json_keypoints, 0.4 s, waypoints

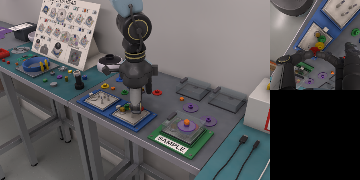R 384 -443 843, 5 1 -100, 98 19 5, 5, tips 0 -16 158, 30 104 173, 0 12 160, -30 98 175. Camera -315 -661 1348, 81 26 -52, 28 -96 -5
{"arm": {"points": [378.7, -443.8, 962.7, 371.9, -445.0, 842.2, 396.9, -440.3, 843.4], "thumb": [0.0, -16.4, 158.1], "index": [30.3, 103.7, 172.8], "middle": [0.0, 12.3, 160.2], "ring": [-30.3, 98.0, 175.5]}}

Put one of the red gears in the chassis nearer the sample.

{"arm": {"points": [378.6, -444.0, 959.8, 374.6, -444.8, 839.5, 394.2, -441.1, 840.4], "thumb": [0.0, -13.9, 156.1], "index": [30.3, 104.1, 172.6], "middle": [0.0, 8.3, 158.2], "ring": [-30.3, 97.9, 175.6]}}
